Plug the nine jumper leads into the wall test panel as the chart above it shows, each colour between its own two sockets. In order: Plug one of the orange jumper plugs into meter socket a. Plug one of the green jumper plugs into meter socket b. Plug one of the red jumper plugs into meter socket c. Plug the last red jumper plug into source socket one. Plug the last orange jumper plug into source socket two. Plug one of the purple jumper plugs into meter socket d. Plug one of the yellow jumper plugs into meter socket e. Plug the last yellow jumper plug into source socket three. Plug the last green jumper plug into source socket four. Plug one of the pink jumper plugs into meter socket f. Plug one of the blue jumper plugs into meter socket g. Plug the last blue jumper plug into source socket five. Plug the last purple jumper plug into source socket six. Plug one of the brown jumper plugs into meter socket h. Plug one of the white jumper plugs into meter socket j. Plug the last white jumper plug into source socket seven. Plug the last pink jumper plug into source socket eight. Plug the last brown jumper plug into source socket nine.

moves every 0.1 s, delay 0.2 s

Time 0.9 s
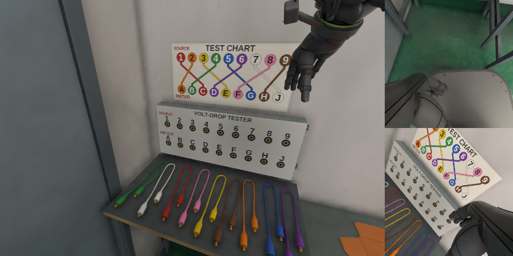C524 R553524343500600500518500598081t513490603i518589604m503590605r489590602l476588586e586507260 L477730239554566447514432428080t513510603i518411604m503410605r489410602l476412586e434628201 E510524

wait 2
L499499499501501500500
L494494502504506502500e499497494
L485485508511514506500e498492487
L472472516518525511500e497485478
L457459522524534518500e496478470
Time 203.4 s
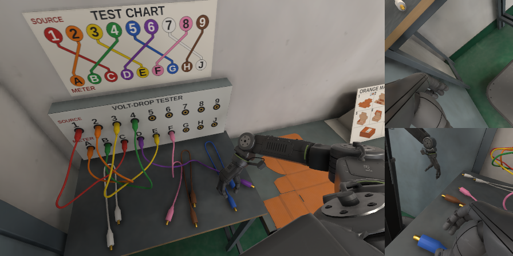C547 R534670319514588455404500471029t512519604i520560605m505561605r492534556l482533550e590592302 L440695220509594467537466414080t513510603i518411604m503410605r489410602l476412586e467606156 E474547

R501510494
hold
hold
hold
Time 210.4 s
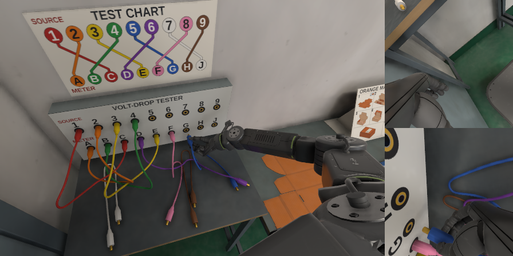C547 R497650368405496530493599492014t514526604i520553605m506553605r491536547l482535542e584591309 L440696220509594466537466414080t513510603i518411604m503410605r489410602l476412586e467606156 E474547

R499499502502498500500
R499499503503496500500
R499500505504494501500
R499500506505493501500
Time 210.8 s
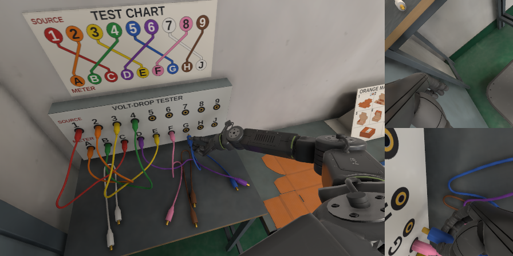C547 R497650369404495529493599492014t513526604i520553605m506553605r491536547l482535542e583591309 L440696220509594466537466414080t513510603i518411604m503410605r489410602l476412586e467606156 E474547

R499500506505493501500
R499500505505494501500
R499500502503496501500
R500499501
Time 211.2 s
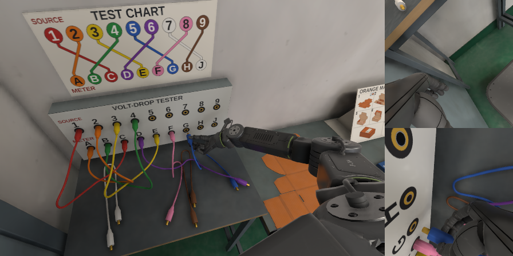C547 R497650370403493522492600497014t513526604i520553605m506553605r491536547l482535542e581593309 L440696220509594466537466414080t513510603i518411604m503410605r489410602l476412586e467606156 E474547

hold
hold
hold
R498499502
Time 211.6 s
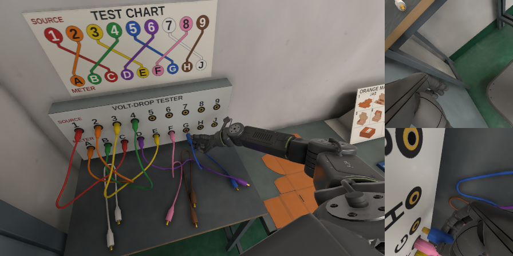C547 R497650371402492519492600498014t513526604i520553605m506553605r491536547l482535542e580594309 L440696220509594466537466414080t513510603i518411604m503410605r489410602l476412586e467606156 E474547

R497499505
R496499507
R497499507
R497499506
R498499506
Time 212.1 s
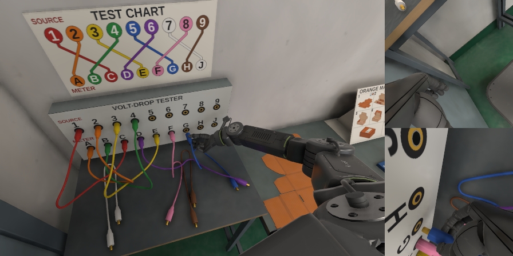C547 R496650372402492519492600498014t513526604i520553605m506553605r491536547l482535542e578595309 L440696220509594466537466414080t513510603i518411604m503410605r489410602l476412586e467606156 E474547

R498499506
R498499506
R498499505
Rt501518493m499491496
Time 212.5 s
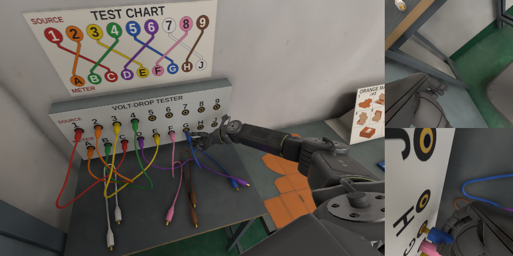C547 R495650375402492519492600498014t513526604i520553605m506553605r491536547l482535542e577595310 L440696220509594466537466414080t513510603i518411604m503410605r489410602l476412586e467606156 E474547

hold
Rt502521492i498489496m499490495
Rt503523491i498488496m499489495
Rt503524490m499488495
